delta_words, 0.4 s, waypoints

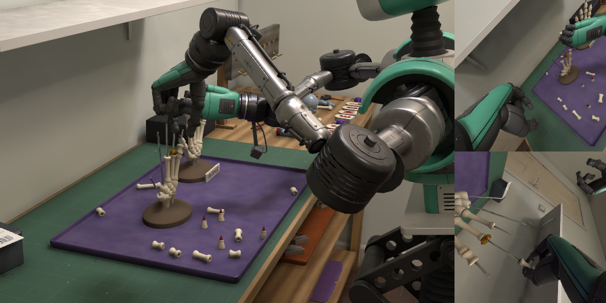R -101 384 1507, -85 2 52, -51 -19 -84, 1, tips 16 35 124, 16 56 126, 7 45 62, -10 43 56, -22 42 51. L -71 340 1179, 0 100 1, 77 0 -63, 10, tips 15 -29 125, 15 -65 126, 6 -43 74, -10 -41 66, -22 -39 60. Base. Camera 644, 1 31 95, 100 -3 0

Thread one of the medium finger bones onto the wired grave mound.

R down 11 near 2 close 1t501510497i501492497m500500500r500500500l501499500 L open 1t500500500i500500500m500500499r500501500l501500500 B500500500
